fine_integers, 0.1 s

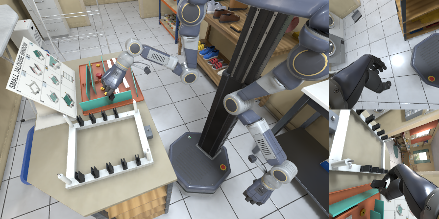R 420 -360 998, 25 -44 -86, 87 49 0, 8, tips 15 32 124, 15 64 125, 6 45 63, -10 43 56, -22 42 51. L 150 349 706, -42 0 -91, -91 0 42, 38, tips 15 -20 124, 21 -73 125, 4 -74 125, -12 -74 122, -28 -76 110. Base. Camera 614 228 1547, -44 -47 -77, -75 67 1
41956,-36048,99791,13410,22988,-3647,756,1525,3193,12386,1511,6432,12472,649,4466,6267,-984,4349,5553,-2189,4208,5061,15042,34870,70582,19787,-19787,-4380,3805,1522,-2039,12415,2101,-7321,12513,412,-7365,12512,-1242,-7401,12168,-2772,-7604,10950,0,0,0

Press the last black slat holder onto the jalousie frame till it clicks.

40501,-31465,99403,8758,24939,-2388,0,2007,6933,10503,2266,2785,10586,647,4468,6307,-1000,4285,5569,-2154,4208,5055,15033,34872,70582,19792,-19790,-4372,3851,1533,-2007,12420,2095,-7369,12586,413,-7360,12515,-1244,-7385,12165,-2758,-7647,10964,-4,-4,2
